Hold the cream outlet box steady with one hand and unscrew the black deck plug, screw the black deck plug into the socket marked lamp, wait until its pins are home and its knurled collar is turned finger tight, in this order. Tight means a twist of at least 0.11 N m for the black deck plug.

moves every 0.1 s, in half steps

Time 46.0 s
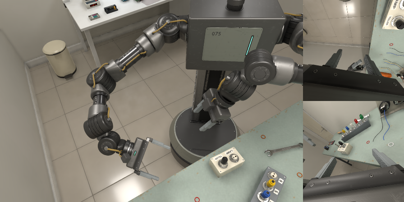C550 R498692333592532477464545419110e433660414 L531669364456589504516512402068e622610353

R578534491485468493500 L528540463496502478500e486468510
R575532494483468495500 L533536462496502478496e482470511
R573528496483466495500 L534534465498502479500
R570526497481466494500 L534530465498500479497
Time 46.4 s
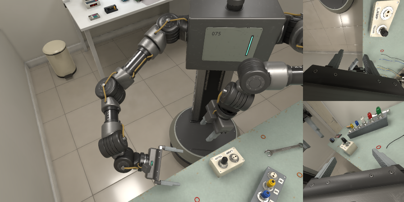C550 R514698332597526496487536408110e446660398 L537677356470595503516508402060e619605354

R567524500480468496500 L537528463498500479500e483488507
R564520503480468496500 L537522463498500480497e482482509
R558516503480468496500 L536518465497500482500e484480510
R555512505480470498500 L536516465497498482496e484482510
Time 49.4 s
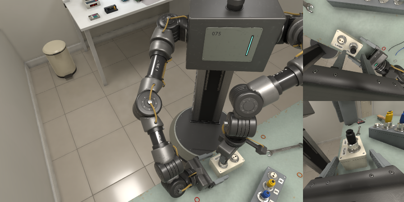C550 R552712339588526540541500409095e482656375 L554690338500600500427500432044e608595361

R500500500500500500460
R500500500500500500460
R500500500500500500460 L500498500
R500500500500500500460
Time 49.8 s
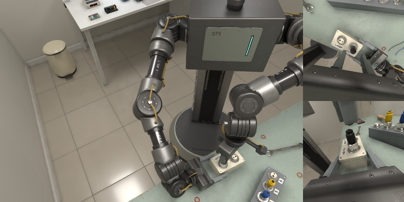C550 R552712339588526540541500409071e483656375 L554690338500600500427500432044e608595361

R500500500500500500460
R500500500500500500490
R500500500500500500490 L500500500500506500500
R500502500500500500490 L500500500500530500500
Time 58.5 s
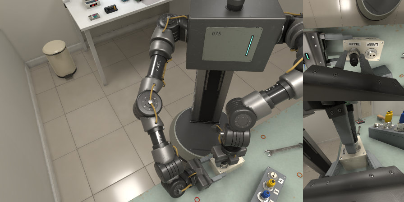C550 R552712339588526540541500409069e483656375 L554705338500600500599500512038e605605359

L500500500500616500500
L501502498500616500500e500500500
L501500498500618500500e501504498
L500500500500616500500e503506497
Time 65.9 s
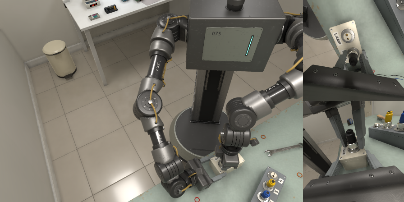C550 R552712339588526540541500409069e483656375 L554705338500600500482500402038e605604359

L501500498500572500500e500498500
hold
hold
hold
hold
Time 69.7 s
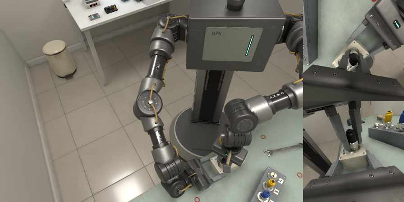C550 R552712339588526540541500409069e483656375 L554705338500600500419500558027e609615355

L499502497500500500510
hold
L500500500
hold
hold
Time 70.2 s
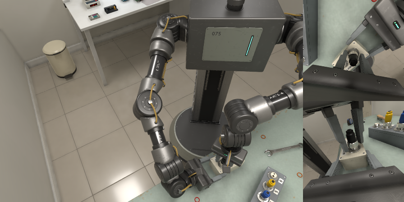C550 R552712339588526540541500409069e483656375 L554705338500600500419500558037e609615355

L500500500500508500500
L500500500500546500500e499482504
L500500500500588500500
L500500500500612500500
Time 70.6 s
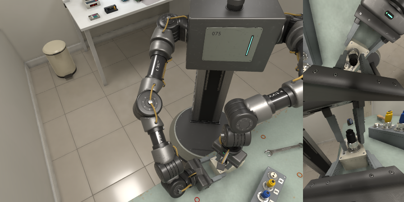C550 R552712339588526540541500409069e483656375 L554705338500600500441500581037e608613356

L500500500500616500500e491470510
L501502498500616500500
L501500498500616500500
L500500500500616500500e488470513
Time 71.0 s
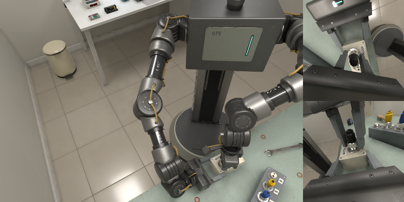C550 R552712339588526540541500409069e483656375 L554705338500600500519500598037e606607358

L500500500500616500500e493480508
L500500500500616500500e499494502
L501500498502618501500
L501500498502618501500e500500500
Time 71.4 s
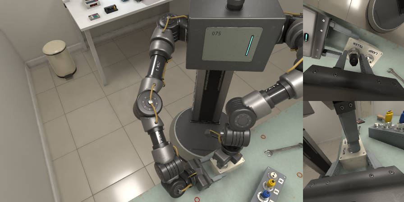C550 R552712339588526540541500409069e483656375 L554705338500600500586500552037e605604359

L501500498500616500500e503502499
L500502500500618500500e503502499
L500500500500618500500e500500500
L500500500500616500500e502498501
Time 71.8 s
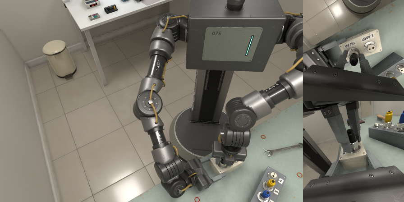C550 R552712339588526540541500409069e483656375 L554705338500600500596500471037e605604359

L501500498500618500500e502498501
L501500498500618500500e500500500
L501500498500618500500e503502499
L500500500500616500500
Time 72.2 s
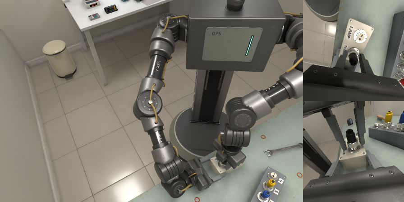C550 R552712339588526540541500409069e483656375 L554705338500600500543500410037e605604359

L500502500502618501500e499496502
L498500499502618501500e503502499
L500500500502618501500e503506497
L501500498500616500500e503500499
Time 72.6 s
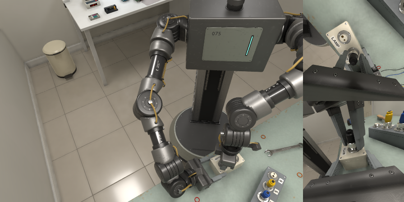C550 R552712339588526540541500409069e483656375 L554705338500600500472500404037e605604359

L501502498500608500500e503502499
L500502500500570500500
L500500500
L500500500500504500500
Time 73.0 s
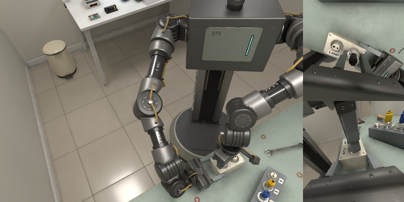C550 R552712339588526540541500409069e483656375 L554705338500600500421500439037e605604359

L501500498
hold
L501500498500500500480
hold
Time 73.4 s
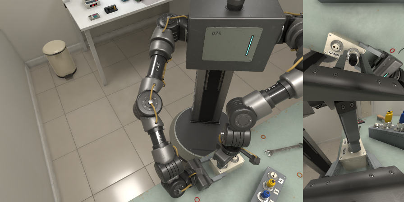C550 R552712339588526540541500409069e483656375 L554705338500600500421500439034e605604359

hold
hold
L498500499500476500500
L498500499500430500500
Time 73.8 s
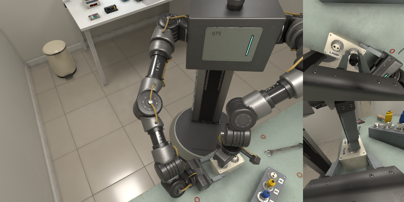C550 R552712339588526540541500409069e483656375 L554705338500600500422500438027e605604359

L498500499500396500500
L498500499499384502500
L498500499499382502500
L498500499500382500500
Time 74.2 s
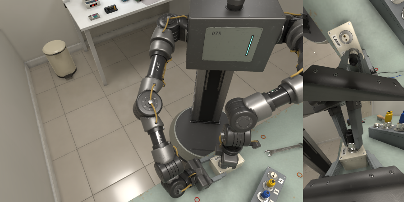C550 R552712339588526540541500409069e483656375 L554705338500600500491500400027e608610356

L499500497500382500500
L499500497500382500500e506522494
L499500497497380501500e503510497
L499500497498380499500e502498501
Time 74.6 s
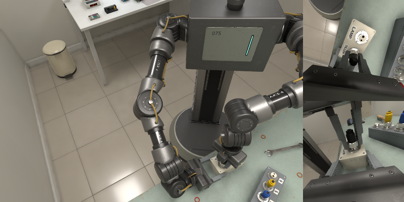C550 R552712339588526540541500409069e483656375 L554705338500600500560500420027e609614355

L499500497500382500500e497498501
L499500497500382500500e502496501
L499500497500382500500e497496501
L499500497498382499500
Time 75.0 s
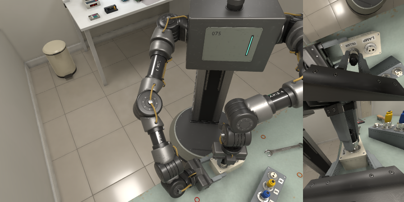C550 R552712339588526540541500409069e483656375 L554704338500600500600500501027e609614355

L499500497498382499500e496502501
L499500497500382500500e497496501
L499500497500382500500e500500500
L499500497500380500500e502496501
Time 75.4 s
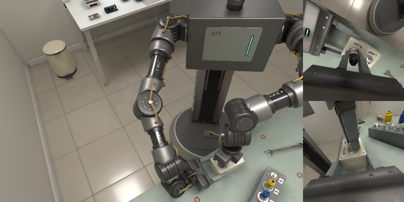C550 R552712339588526540541500409069e483656375 L554704338500600500567500574027e609614355

L499500497500382500500
L501500498500382500500e500498500
L501500498500380500500e500498500
L501500498500382500500e500500500
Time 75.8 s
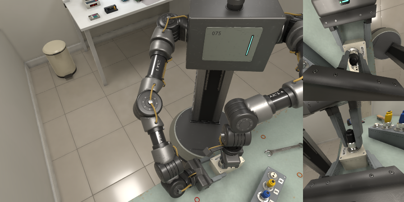C550 R552712339588526540541500409069e483656375 L554704338500600500490500599027e609614355

L498500499500382500500e502498501
L498500499500382500500
L498500499500408500500e501510498
L500500500500452500500
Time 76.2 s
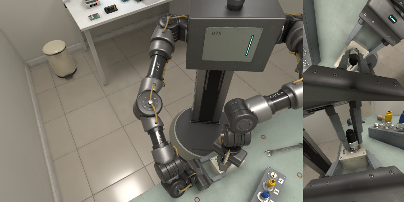C550 R552712339588526540541500409069e483656375 L554704338500600500422500563027e609615355

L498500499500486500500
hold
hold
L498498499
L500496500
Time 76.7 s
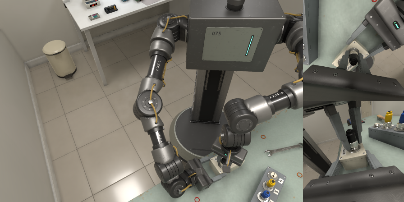C550 R552712339588526540541500409069e483656375 L554704338501600500419501558027e609615355

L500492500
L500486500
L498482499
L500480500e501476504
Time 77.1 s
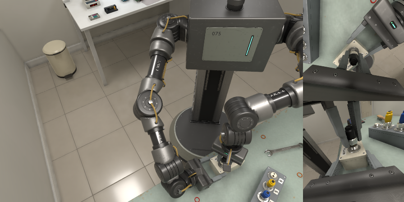C550 R552712339588526540541500409069e483656375 L554702338501600500419500558027e609614355

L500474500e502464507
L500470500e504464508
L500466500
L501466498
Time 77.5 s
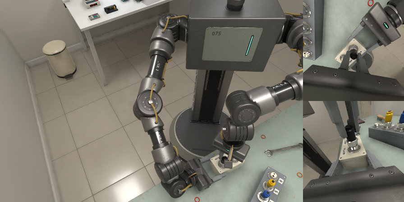C550 R552712339588526540541500409069e483656375 L554695338500600500419500558021e609607356

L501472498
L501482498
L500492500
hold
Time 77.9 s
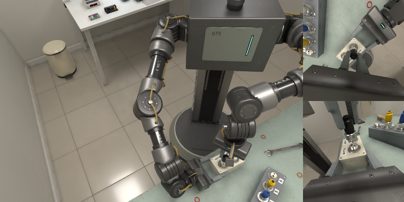C550 R552712339588526540541500409069e483656375 L554692338500600500419500558021e609605357

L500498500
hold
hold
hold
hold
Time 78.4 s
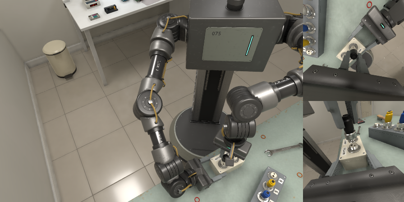C550 R552712339588526540541500409069e483656375 L554692338500600500419500558021e609605357

hold
hold
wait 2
L504500501500514500492
L508500502500530500500
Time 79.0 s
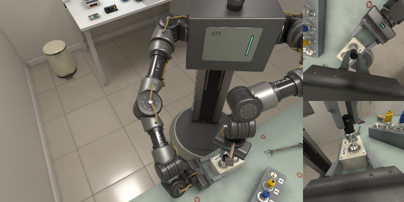C550 R552712339588526540541500409069e483656375 L554692338501600500421500561021e610604357

L513500504500536500500
L515500505500536500500
L517500507500536500500
L517500507502536501500e516484501
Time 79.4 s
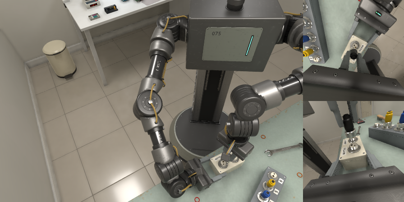C550 R552712339588526540541500409069e483656375 L557692339500600500439501579021e613603357

L517500507502536501500
L518500508500536500500
L518500508500538500500
L518500508500538500500
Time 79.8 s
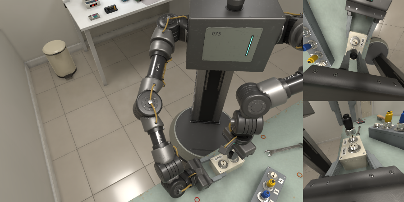C550 R552712339588526540541500409069e483656375 L561692341500600500462500593021e616600357

L518500508500536500500
L518500508500536500500
L517500505500536500500
L513500504500536500500
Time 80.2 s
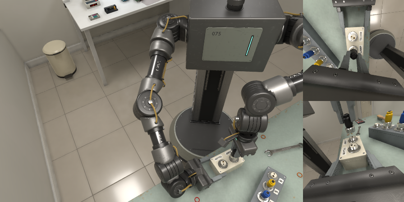C550 R552712339588526540541500409069e483656375 L564692342500600500484500599021e620598357

L511500504500532500500
L510500503500528500500e503488503
L506500502500520500500
L502500501500512500500
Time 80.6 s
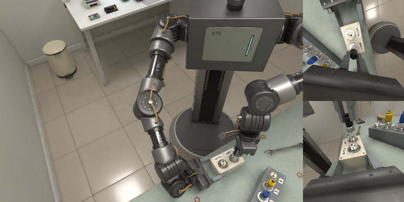C550 R552712339588526540541500409069e483656375 L566692343500600500508500600021e621596357

hold
L500500500500502500500
L500500500
hold
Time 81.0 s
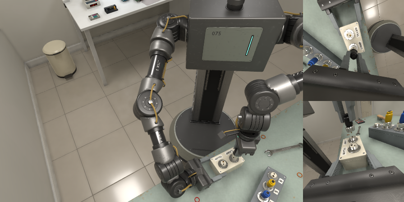C550 R552712339588526540541500409069e483656375 L566692343500600500510500599021e621596357

hold
hold
hold
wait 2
L500508500
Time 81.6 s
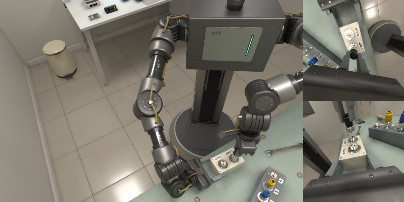C550 R552712339588526540541500409069e483656375 L566692343500600500510500599021e621596357

L500514500
L500518500
L500514500
L500514500
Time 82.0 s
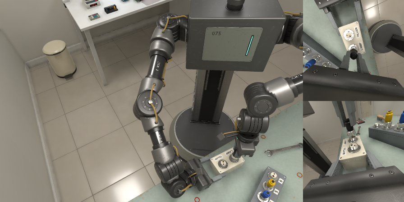C550 R552712339588526540541500409069e483656375 L566695343500600500510500599021e621598356

L500510500
L501508498
L501508498
hold
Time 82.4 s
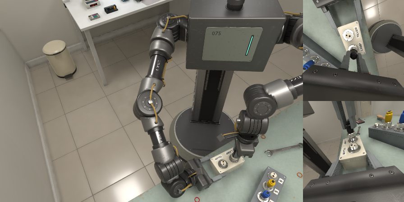C550 R552712339588526540541500409069e483656375 L566697344500600500510500599021e621599356

L501506498
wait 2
L501506498
L501510498
L498514499
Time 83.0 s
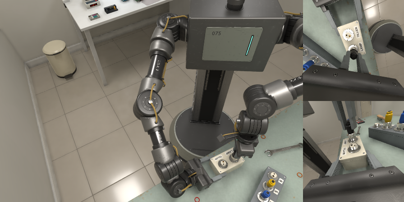C550 R552712339588526540541500409069e483656375 L567697344500600500510500599021e621600356

L498514499
L498510499
L498508499
L498508499
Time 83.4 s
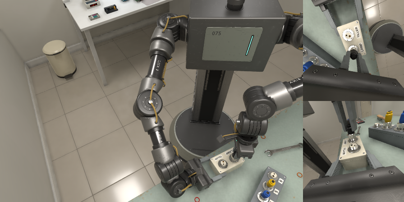C550 R552712339588526540541500409069e483656375 L567699343500600500510500600021e621601355

hold
hold
L498508499500502500517
hold
hold
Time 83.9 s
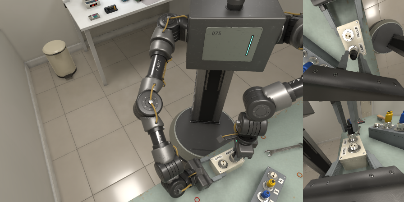C550 R552712339588526540541500409069e483656375 L567699344500600500511500599036e620601355

hold
L500510500500490500500
L503528499500476500500
L503532499500456500500
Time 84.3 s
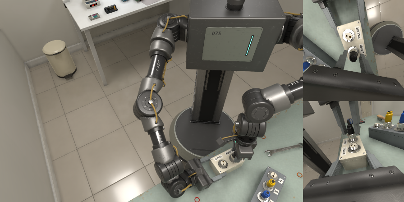C550 R552712339588526540541500409069e483656375 L566702343500600500503500600038e620604355

L503520499500434500500e504524493
L500504500500420500500e506516495
L500500500500416500500
L500500500500416500500
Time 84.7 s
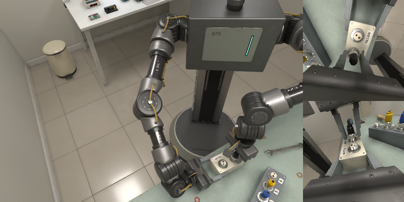C550 R552712339588526540541500409069e483656375 L567704344500600500453500588038e621608353

L501502498500416500500
L501502498500434500500e506514495
L501500498500466500500
L500500500500490500500
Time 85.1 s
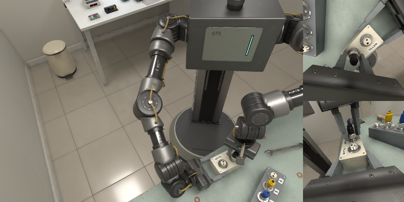C550 R552712339588526540541500409069e483656375 L567704343500600500419500559038e622611352

hold
L500502500500500500480
hold
hold
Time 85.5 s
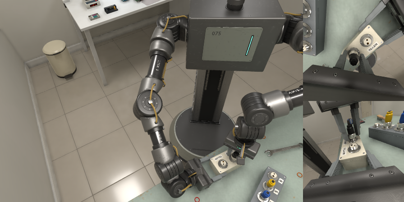C550 R552712339588526540541500409069e483656375 L567704344500600500419500558032e622611352

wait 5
L501502498
L501504498
L501508498
L501510498500508500500
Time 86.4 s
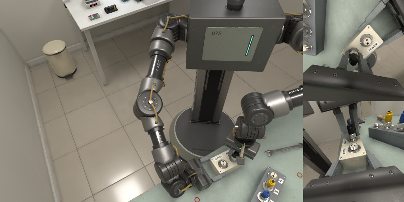C550 R552712339588526540541500409069e483656375 L567704344500600500419500559027e622611352

L501510498500546500500
L501510498500588500500e490484505
L501510498500610500500e489476507
L501510498500616500500e487476508
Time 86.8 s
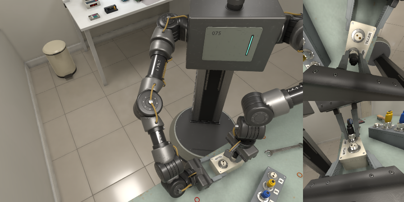C550 R552712339588526540541500409069e483656375 L567705344500600500467500594027e621608353

L500510500500618500500e487478508
L500510500500618500500e485482508
L500510500501616498500e482480509
L500510500501616498500e482482509
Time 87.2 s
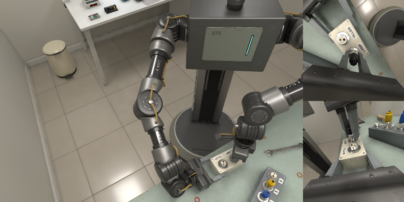C550 R552712339588526540541500409069e483656375 L567705343500600500547500588027e619603355

L500510500500618500500e482480511
L500510500500618500500e484482510
L500510500500618500500e491496503
L500510500500616500500e499508497
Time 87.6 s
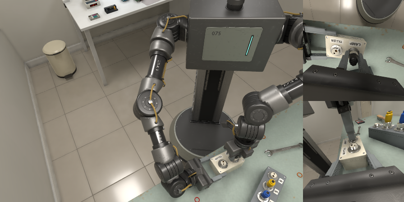C550 R552712339588526540541500409069e483656375 L567705343500600500597500526027e616599357

L500510500500618500500e499508497
L500510500500616500500e496506499
L500510500500618500500e496504499
L500510500500616500500e499508497
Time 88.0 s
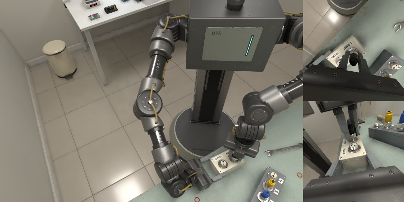C550 R552712339588526540541500409069e483656375 L567705343500600500585500447027e616599357

L500510500501618498500e498504499
L502510501501616498500e499508497
L502510501500618500500e496502501
L502510501500616500500e496506499
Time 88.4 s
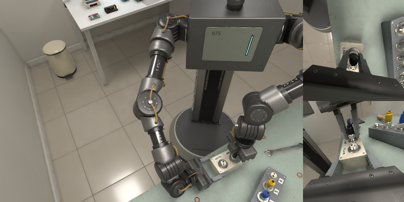C550 R552712339588526540541500409069e483656375 L567705343500600500518500402027e616599357

L502510501500618500500e496506499
L503510499501616498500e499508497
L503510499501618498500e496506499
L501510498501616498500e496506499
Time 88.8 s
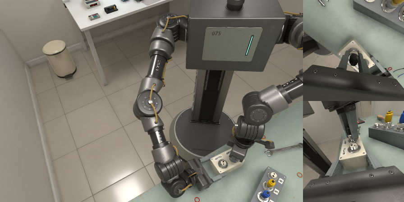C550 R552712339588526540541500409069e483656375 L567705344500600500441500419027e616599357

L501510498500618500500
L501510498500610500500
L501510498501572498500
hold
